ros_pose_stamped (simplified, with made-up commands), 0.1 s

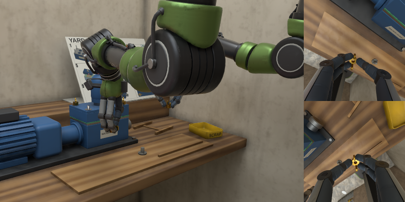R 500 -157 160, 1 0 -100, -56 -83 -1, 9, tips 0 -13 146, 12 11 147, -12 14 147. L 490 78 122, 1 0 -100, 46 -89 1, 8, tips 0 13 146, 12 -11 147, -12 -13 147. Base. Camera -200 574 375, 71 -67 -21, -68 -73 3
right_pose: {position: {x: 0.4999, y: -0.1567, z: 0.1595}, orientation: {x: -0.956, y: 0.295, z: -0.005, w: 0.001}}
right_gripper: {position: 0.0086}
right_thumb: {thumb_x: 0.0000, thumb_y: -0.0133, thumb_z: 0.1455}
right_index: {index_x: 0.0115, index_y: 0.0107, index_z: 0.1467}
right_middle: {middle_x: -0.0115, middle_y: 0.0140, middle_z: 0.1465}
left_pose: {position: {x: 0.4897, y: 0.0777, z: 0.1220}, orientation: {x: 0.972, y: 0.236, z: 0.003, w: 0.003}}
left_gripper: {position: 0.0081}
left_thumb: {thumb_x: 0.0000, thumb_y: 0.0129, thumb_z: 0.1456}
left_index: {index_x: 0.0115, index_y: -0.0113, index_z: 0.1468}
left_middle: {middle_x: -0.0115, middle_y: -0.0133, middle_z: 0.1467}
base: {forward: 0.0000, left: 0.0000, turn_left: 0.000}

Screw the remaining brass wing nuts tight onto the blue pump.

right_pose: {position: {x: 0.5491, y: -0.1417, z: 0.1929}, orientation: {x: -0.964, y: 0.266, z: -0.001, w: 0.004}}
right_gripper: {position: 0.0000}
right_thumb: {thumb_x: 0.0000, thumb_y: -0.0093, thumb_z: 0.1442}
right_index: {index_x: 0.0115, index_y: 0.0079, index_z: 0.1457}
right_middle: {middle_x: -0.0115, middle_y: 0.0104, middle_z: 0.1456}
left_pose: {position: {x: 0.5011, y: 0.0773, z: 0.1705}, orientation: {x: 0.986, y: 0.168, z: 0.000, w: -0.001}}
left_gripper: {position: 0.0000}
left_thumb: {thumb_x: 0.0000, thumb_y: 0.0081, thumb_z: 0.1440}
left_index: {index_x: 0.0115, index_y: -0.0081, index_z: 0.1454}
left_middle: {middle_x: -0.0115, middle_y: -0.0084, middle_z: 0.1452}
